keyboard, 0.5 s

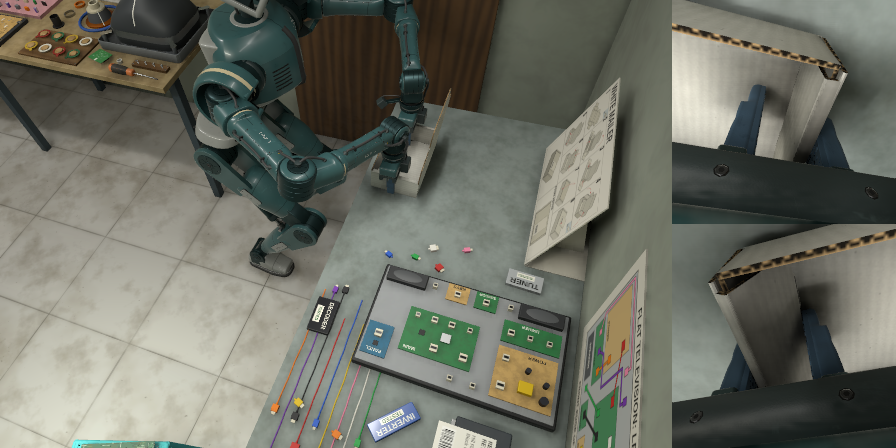R 81 1137 937, 0 100 -1, 36 0 93, 31. L 141 1130 1115, 0 100 1, 35 -1 94, 31. Base. Camera 1876, -6 81 58, 100 7 0

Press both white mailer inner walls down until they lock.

R> r3 s7 x1 L> d7 r2 w12 x31
